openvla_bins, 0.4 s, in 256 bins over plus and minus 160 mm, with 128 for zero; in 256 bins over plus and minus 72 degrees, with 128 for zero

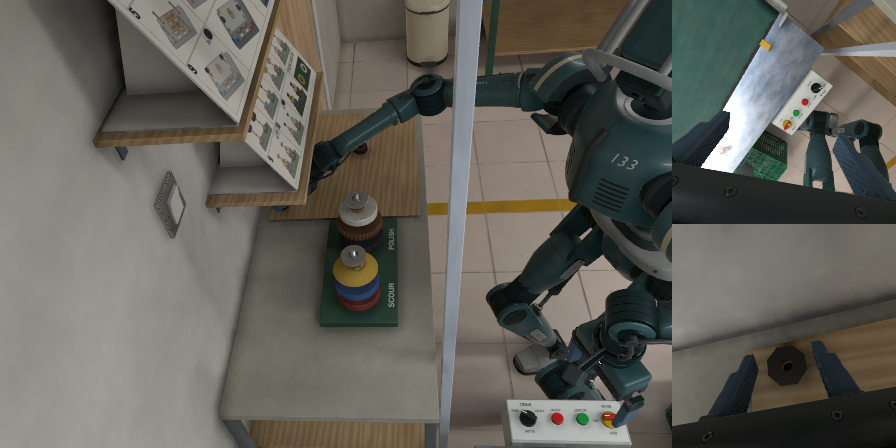R -152 -70 1532, -61 48 63, 8 -75 66, 58. L 423 264 908, 12 67 74, -31 -68 66, 110. Base. Camera 1906, -12 -67 -74

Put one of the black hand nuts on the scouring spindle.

129 134 134 128 128 128 135 128 128 128 128 128 128 255 128 128 128
